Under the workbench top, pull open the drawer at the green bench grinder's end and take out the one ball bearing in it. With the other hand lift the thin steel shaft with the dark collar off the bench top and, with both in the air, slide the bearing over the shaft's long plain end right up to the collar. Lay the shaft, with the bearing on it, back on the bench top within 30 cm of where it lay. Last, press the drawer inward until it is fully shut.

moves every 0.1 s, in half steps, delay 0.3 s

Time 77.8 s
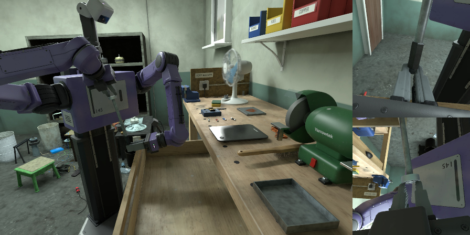C518 R436529429505565576403521488017e356510359 L445587425402519495496504600010e490503468

L496484499
R502522501
hold
R503522503 L494482500
R503522503
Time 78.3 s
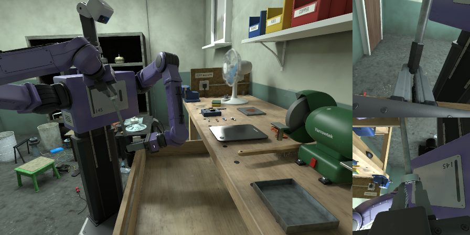C518 R436529429505565576403521489017e356510359 L445587425402519496497504600010e490504468

R503524503494500500500e505508497 L494480500498500507500
hold
hold
hold
R500526502
hold
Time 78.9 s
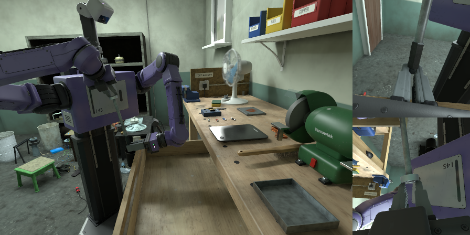C518 R436529430505565576403521489017e357511358 L445587425402518496496504600010e490504468

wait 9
R503524503
hold
hold
R502524501
hold
hold
